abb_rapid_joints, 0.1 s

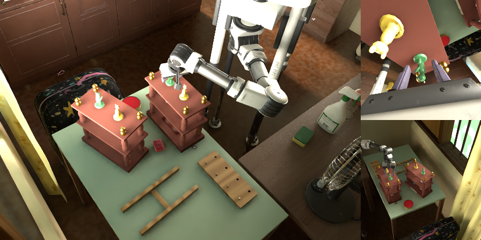R joints -43 91 72 128 -120 -85 43, 515 -197 295, -28 -32 -90, 75 -66 0, 55. Torso joints 667. Base. Camera 1383 275 1276, -56 -26 -79, -49 87 5
MoveAbsJ [-43.0,91.5,71.8,128.4,-120.0,-84.8,43.0], vmax, fine, tool0;
g_MoveTo 54.9;
Set_torso [666.8];
Set_base [0.0,0.0,0.0];

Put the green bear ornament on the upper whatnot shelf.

MoveAbsJ [-41.3,96.0,65.9,125.5,-126.5,-86.8,41.3], vmax, fine, tool0;
g_MoveTo 89.9;
Set_torso [664.4];
Set_base [-0.1,0.0,0.0];
